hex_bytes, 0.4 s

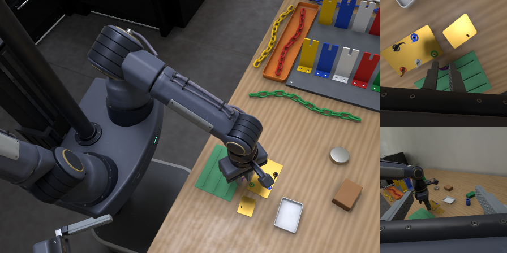R -210 567 121, 94 7 33, 31 13 -94, 110. L 32 824 358, 0 100 -2, -90 0 -44, 18. Camera 1752, -11 83 54, 99 13 0

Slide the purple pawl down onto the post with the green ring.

8007FE7FA8008008000008197768138058098E6E1C
